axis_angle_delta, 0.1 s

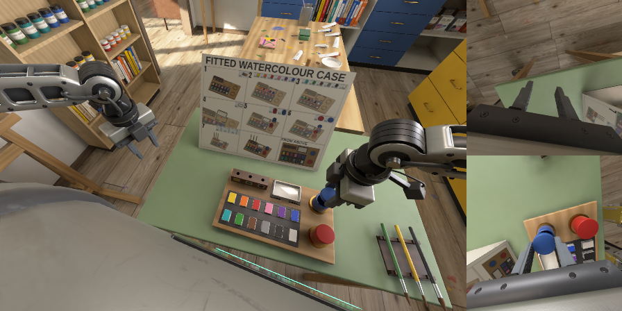R 345 -152 95, 1 0 -100, -100 -2 -1, 41. L 299 360 111, 0 0 -100, 94 -34 0, 44. Base. Head 20 56. Camera 107 25 513, 53 19 -83, 34 -94 0

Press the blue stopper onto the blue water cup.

right position: -0.3 0.1 -0.8; rotation: 0.61 0.76 0.21 0.2; gripper: 3.2
left position: 0.0 0.0 0.1; rotation: -0.05 -0.99 0.15 0.1
head: -0.1 0.0
